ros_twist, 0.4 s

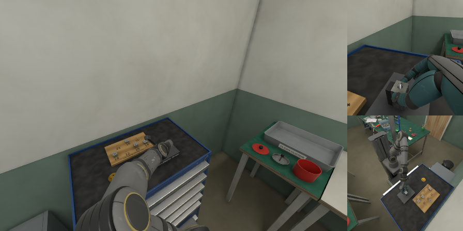R 487 -157 78, 70 0 -71, -1 -100 0, 11, tips 13 23 104, 13 55 105, 6 38 53. Base. Camera 12 107 606, 69 -49 -53, -58 -82 0

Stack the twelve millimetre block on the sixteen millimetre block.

twist: {linear: {x: 0.001, y: 0.000, z: 0.000}, angular: {x: 0.00, y: 0.00, z: 0.00}}
gripper: {position: 0.000}
thumb: {thumb_x: -0.002, thumb_y: -0.007, thumb_z: 0.003}
index: {index_x: -0.003, index_y: 0.010, index_z: 0.003}
middle: {middle_x: 0.000, middle_y: 0.000, middle_z: 0.000}
cmd_vel: {linear: {x: 0.000, y: 0.000}, angular: {z: 0.000}}
